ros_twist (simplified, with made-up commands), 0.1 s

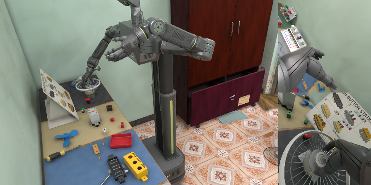R 382 -353 90, -1 0 -100, 94 34 0, 66, tips 13 3 104, 20 78 105, 5 84 105, -8 34 55, -19 34 48. L 355 436 615, 73 -65 -22, -57 -75 34, 81, tips 13 10 103, 18 -89 104, 3 -89 105, -11 -90 102, -24 -88 86. Base. Camera 582 1300 891, -31 -81 -49, -91 40 -9

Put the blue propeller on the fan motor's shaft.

right_twist: {linear: {x: -0.006, y: 0.001, z: 0.131}, angular: {x: 0.00, y: 0.00, z: 0.00}}
right_gripper: {position: 0.062}
right_thumb: {thumb_x: 0.000, thumb_y: 0.000, thumb_z: 0.000}
right_index: {index_x: 0.000, index_y: 0.000, index_z: 0.000}
right_middle: {middle_x: 0.000, middle_y: -0.030, middle_z: -0.001}
right_ring: {ring_x: 0.000, ring_y: -0.009, ring_z: 0.006}
right_little: {little_x: 0.009, little_y: -0.010, little_z: 0.019}
left_twist: {linear: {x: 0.000, y: 0.000, z: 0.000}, angular: {x: 0.00, y: 0.00, z: 0.00}}
left_gripper: {position: 0.081}
left_thumb: {thumb_x: 0.000, thumb_y: 0.000, thumb_z: 0.000}
left_index: {index_x: 0.000, index_y: 0.000, index_z: 0.000}
left_middle: {middle_x: 0.000, middle_y: 0.000, middle_z: 0.000}
left_ring: {ring_x: 0.000, ring_y: 0.000, ring_z: 0.000}
left_little: {little_x: 0.000, little_y: 0.000, little_z: 0.000}
cmd_vel: {linear: {x: 0.000, y: 0.000}, angular: {z: 0.00}}
